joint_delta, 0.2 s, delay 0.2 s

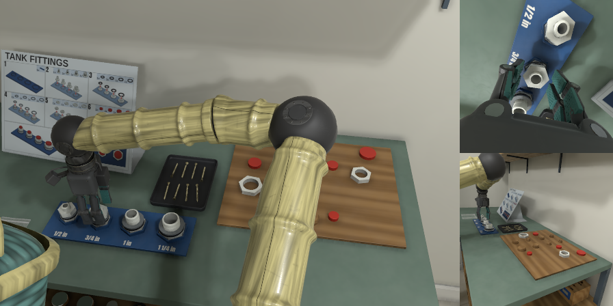R joints 113 13 75 106 -70 -76 -9, 600 167 61, 0 0 -100, 99 12 0, 55. Torso joints 509. Base. Camera -39 -262 869, 73 11 -67, 14 -99 -1

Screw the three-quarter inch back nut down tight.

R457509545501463459024500 B500500500
